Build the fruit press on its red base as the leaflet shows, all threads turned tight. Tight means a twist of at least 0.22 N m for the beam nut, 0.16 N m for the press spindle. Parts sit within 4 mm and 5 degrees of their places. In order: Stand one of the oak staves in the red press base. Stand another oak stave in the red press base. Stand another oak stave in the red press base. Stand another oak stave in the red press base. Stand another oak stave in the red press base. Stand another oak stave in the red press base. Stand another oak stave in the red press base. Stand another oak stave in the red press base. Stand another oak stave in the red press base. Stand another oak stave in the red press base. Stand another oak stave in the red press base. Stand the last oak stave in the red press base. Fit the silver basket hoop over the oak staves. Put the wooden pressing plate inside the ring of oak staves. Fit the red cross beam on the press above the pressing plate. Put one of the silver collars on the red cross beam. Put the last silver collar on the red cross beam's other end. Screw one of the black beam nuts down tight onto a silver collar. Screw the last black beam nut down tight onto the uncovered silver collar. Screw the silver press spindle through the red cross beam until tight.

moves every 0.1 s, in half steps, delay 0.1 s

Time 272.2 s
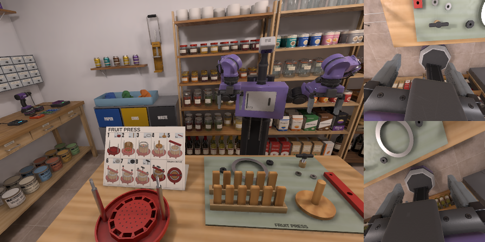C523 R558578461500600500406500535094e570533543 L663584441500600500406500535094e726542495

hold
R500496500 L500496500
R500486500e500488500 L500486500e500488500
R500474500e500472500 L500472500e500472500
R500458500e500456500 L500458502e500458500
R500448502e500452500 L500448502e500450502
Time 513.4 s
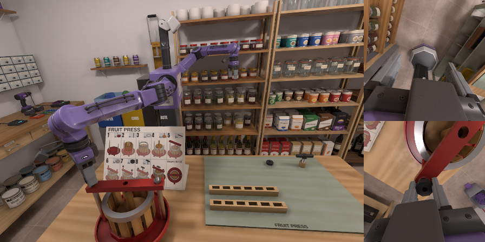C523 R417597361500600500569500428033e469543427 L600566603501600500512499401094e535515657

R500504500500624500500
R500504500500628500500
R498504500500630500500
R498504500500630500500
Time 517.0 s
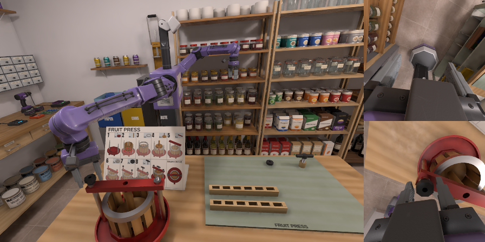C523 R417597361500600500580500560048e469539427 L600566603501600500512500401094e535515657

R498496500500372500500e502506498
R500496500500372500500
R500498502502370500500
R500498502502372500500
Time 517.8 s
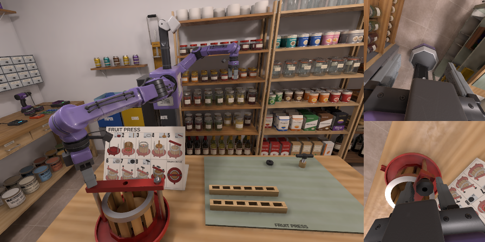C523 R417597361499600500433500574048e470539427 L600566603501600500512500401094e535515657

R500500500500372500500
R500500500500372500500
R500500500500372500500
R500500502500372500500
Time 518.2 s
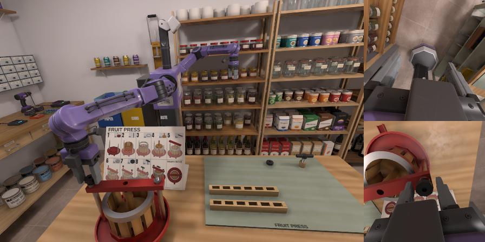C523 R417597361500600499400500500048e470540427 L600566603501600500512500401094e535515657

R500500502500372500500
R500500500500372500500e500510498
R500498500500370500500
R500500500500370500500
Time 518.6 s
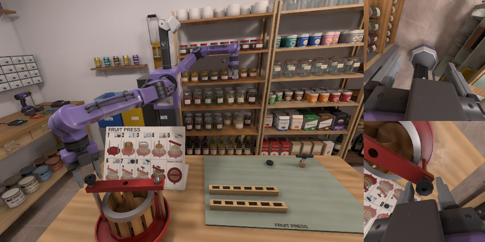C523 R417597361500600499433500426048e470541427 L600566603501600500512499401094e535515657

R500500500500372500500
R500500500500372500500
R500500500500372500500
R500500500500372500500
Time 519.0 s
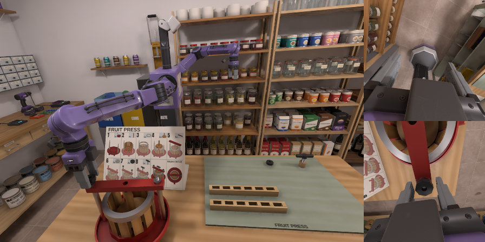C523 R417597361501600500511500401048e469542427 L600566603501600500512500401094e535515657

R500500500500372500500
R500500502500372500500
R500500502498392500500
R500498500498430500500
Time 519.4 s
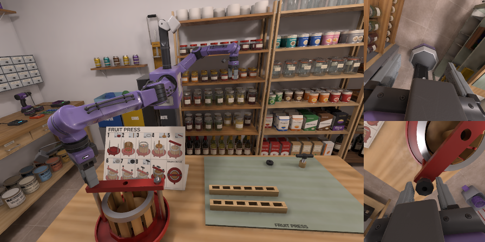C523 R417597361500600501580500441048e469543427 L600566603501600500512500401094e535515657

R500498500500466500500
hold
hold
hold
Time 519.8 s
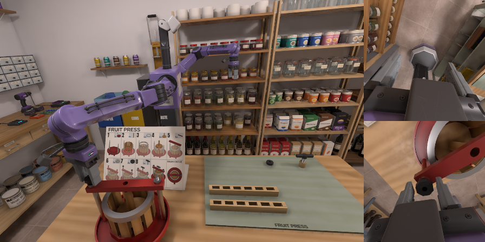C523 R417597361500600501592500460048e469543427 L600566603501600500512500401094e535515657

R500500500500500500475
hold
hold
hold
R500500500500526500500
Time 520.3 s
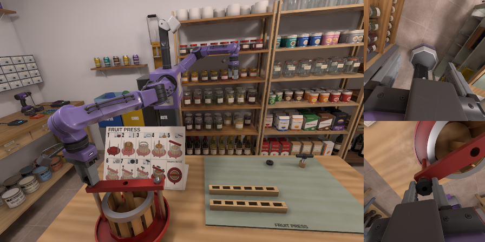C523 R417597361500600501592500460033e469543427 L600566603501600500512500401094e535515657

R500500500500570500500
R500500500500608500500
R500500500500624500500
R500500500500628500500
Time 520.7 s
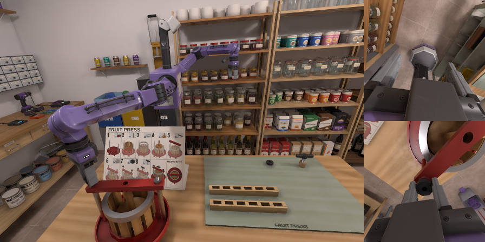C523 R417597361501600500571500430033e469542427 L600566603501600500512500401094e535515657

R500500500500630500500e502500500
R500500500500630500500
R500500500500628500500
R500500500500628500500
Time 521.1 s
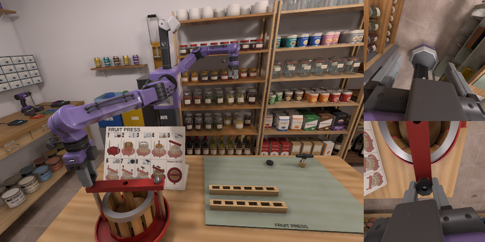C523 R417597361501600500496500400033e469542427 L600566603501600500512500401094e535515657

R500500500500628500500
R500500498500630500500
R500500498500630500500
R500500498500630500500
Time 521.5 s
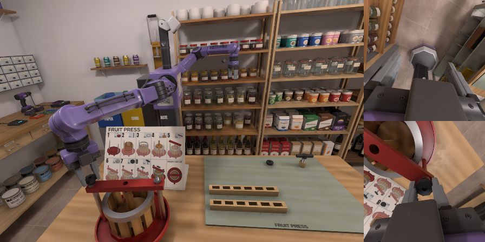C523 R417597361500600499423500436033e470541427 L600566603501600500512499401094e535515657

R500500498500628500500e502502500
R498500498500628500500
R498500498500628500500
R498500498500628500500
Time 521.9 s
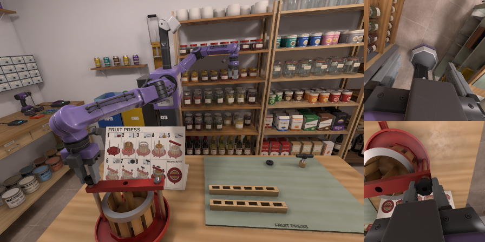C523 R417597361500600499401500515033e470541427 L600566603501600500512499401094e535515657

R498500498500628500500
R498500498500630500500
R498500498500630500500
R498500498500630500500
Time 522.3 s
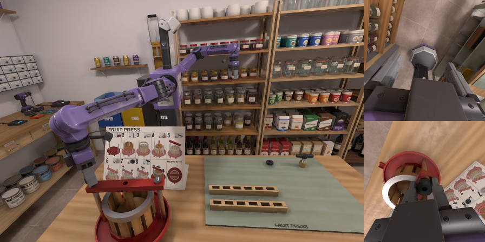C523 R417597361499600500444500583033e470540427 L600566603501600500512499401094e535515657

R498500500500628500500
R498500500500628500500e500502500
R498500500500628500500
R498500500500630500500
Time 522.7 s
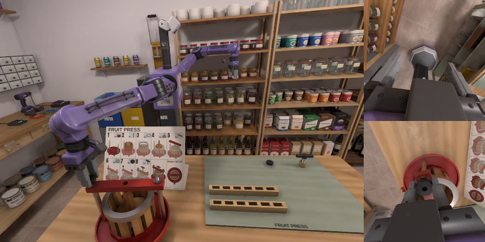C523 R417597361500600500525500597033e469539427 L600566603501600500512500401094e535515657

R498500500500630500500
R498500500500608500500
R498500500500572500500
R498500500500536500500
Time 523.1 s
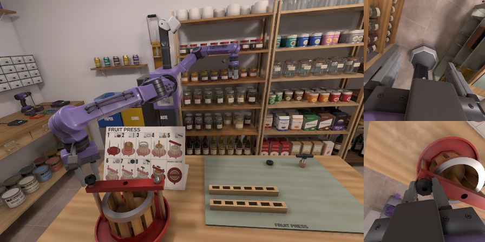C523 R417597361500600501587500549033e468539427 L600566603501600500512500401094e535515657

R498500500500514500500
hold
hold
R498500500500500500515
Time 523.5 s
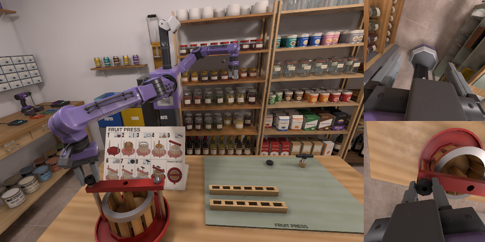C523 R417597361500600501594500534033e468539427 L600566603501600500512500401094e535515657

hold
hold
hold
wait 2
R500500502500492500500
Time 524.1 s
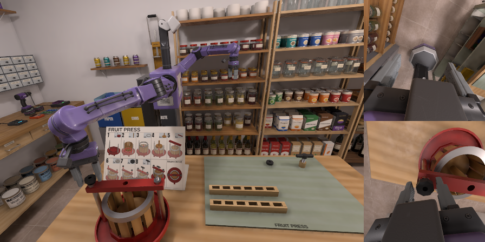C523 R417597361500600501594500534048e468539427 L600566603501600500512500401094e535515657

R500498502500454500500
R500498500500410500500
R500498500500380500500e504508498
R500500500500372500500
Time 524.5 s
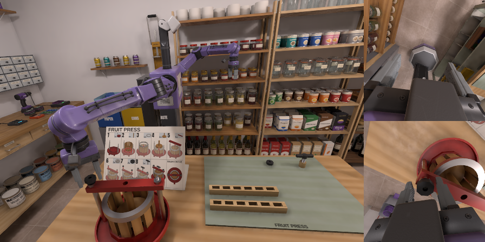C523 R417597361500600501575500566048e468539427 L600566603501600500512500401094e535515657

R500500500500372500500
R500500500500372498500
R500500500500372500500
R500500502500370500500
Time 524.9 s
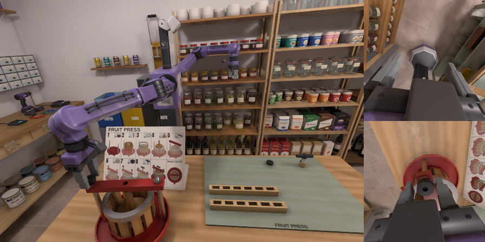C523 R417597361500600500502500600048e469540427 L600566603501600500512500401094e535515657

R500500500500370500500
R500500500500372500500
R500500500500372500500
R500500500500372500500e502508498
